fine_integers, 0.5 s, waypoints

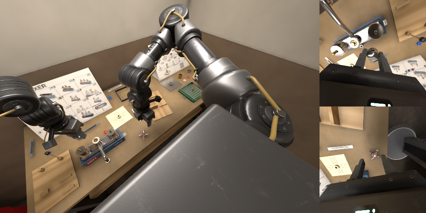R 380 -178 134, 0 0 -100, -99 -11 0, 48. L 506 115 158, 1 0 -100, 64 77 1, 33. Base. Camera 107 -49 644, 47 -40 -79, -65 -76 0
37983,-17840,13424,23431,-20915,103,4841,50594,11476,15808,10698,29425,65,3282,0,0,0

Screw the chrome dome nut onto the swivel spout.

37358,-14578,7324,24470,-19719,103,4841,46236,7045,19482,7054,30585,30,2315,-3,0,2
